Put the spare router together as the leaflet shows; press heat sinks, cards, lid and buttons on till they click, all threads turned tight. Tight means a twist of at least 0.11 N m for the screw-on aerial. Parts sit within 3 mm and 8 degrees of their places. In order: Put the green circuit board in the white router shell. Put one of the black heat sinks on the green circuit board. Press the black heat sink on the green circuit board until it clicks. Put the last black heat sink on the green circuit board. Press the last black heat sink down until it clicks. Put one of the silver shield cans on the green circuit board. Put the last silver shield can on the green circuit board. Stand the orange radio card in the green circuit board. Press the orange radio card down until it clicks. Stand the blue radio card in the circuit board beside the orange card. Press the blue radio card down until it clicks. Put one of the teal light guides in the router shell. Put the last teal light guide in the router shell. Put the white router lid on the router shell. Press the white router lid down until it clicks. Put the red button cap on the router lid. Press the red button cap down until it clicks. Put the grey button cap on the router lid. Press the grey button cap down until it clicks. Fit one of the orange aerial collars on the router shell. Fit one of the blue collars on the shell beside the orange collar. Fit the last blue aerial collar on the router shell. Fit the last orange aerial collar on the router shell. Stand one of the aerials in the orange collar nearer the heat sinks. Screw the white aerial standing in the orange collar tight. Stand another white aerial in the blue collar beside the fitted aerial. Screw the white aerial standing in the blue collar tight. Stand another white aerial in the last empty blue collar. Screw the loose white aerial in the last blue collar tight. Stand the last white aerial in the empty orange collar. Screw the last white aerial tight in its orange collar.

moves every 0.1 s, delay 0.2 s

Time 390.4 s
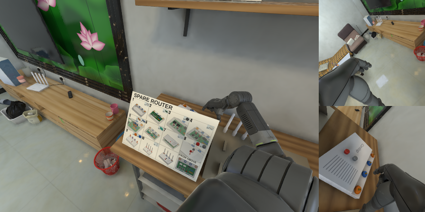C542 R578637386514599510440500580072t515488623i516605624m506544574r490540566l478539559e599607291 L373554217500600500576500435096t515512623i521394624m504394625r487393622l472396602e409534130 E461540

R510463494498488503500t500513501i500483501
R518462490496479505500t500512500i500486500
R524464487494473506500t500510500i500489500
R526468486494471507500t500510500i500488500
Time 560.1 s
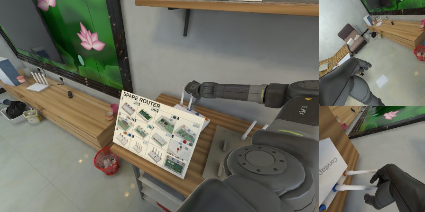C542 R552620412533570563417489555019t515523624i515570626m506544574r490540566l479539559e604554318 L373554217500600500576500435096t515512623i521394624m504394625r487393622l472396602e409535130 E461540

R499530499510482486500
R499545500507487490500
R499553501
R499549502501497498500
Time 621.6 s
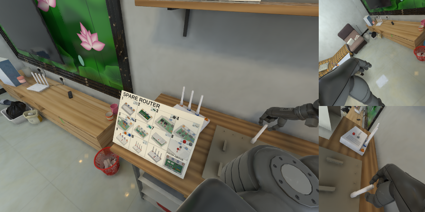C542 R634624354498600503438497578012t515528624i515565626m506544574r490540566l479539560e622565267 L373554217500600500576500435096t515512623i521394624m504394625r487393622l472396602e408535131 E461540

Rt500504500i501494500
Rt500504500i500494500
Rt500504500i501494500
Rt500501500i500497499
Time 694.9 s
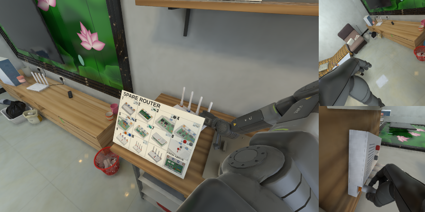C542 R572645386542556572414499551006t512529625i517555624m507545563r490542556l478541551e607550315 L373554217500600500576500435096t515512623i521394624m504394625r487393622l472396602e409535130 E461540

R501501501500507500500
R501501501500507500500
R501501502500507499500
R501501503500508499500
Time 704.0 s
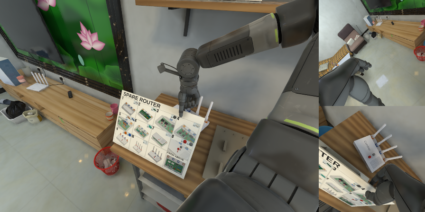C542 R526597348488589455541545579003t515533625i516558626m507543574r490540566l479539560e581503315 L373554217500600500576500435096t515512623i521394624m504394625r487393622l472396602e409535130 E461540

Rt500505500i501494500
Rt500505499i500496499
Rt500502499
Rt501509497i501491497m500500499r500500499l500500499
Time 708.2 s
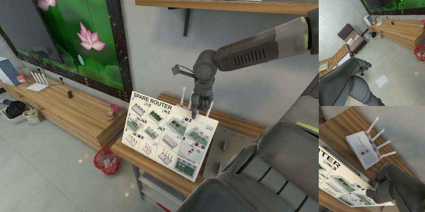C542 R538597345488589455541545579000t515535624i517551626m507545562r490543556l478541551e591504307 L373554217500600500576500435096t515512623i521394624m504394625r487393622l472396602e409535130 E461540

Rt500485500i499521497m500499508r500498507l501498506
R500499501t500492500i500511499
Rt500498500i500502501m499500505r500500503l500500503
Rr500500502l500500502
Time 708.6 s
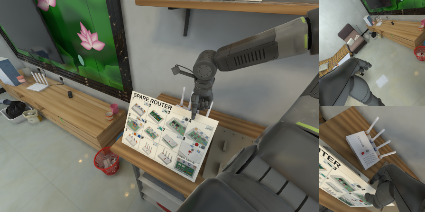C542 R538597345488589455541545579022t515521624i515573624m507544570r490541562l478540556e591504307 L373554217500600500576500435096t515512623i521394624m504394625r487393622l472396602e409535130 E461540

R500497503r500500502
R502492506m500500501
R504484511r500500502l501500501
R507475516
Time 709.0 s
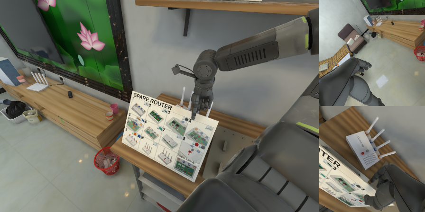C542 R538595346488589455540545579022t515521624i515573625m506543573r490541565l478539558e591504306 L373554217500600500576500435096t515512623i521394624m504394625r487393622l472396602e409535130 E461540

R510467521
R512462524
R511464523
R509470519e498496496
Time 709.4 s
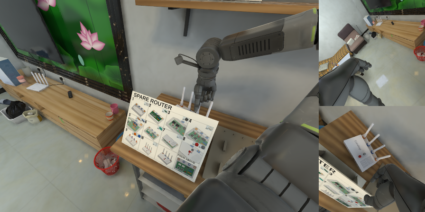C542 R542584353488589455541545579022t515521624i515573625m506543574r490541566l479539559e592503303 L373554217500600500576500435096t515512623i521394624m504394625r487393622l472396602e409535130 E461540

R506480513e498496498
R502490507e499498499
R500497503
hold
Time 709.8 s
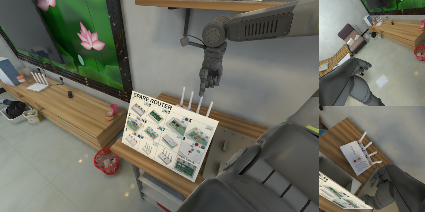C542 R545575358488589455540545579022t515521624i515573625m506543574r490541566l479539559e592502302 L373554217500600500576500435096t515512623i521394624m504394625r487393622l472396602e409535130 E461540

hold
hold
hold
hold
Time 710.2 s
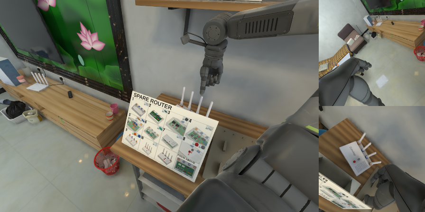C542 R545575358488589455540545579022t515521624i515573625m506543574r490541566l479539559e592502302 L373554217500600500576500435096t515512623i521394624m504394625r487393622l472396602e409535130 E461540

hold
hold
hold
hold
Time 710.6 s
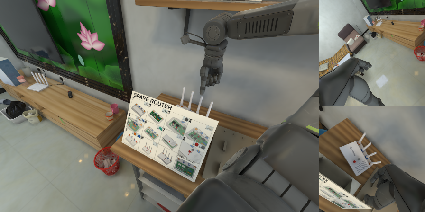C542 R545575358488589455540545579022t515521624i515573625m506543574r490541566l479539559e592502303 L373554217500600500576500435096t515512623i521394624m504394625r487393622l472396602e409535130 E461540

done
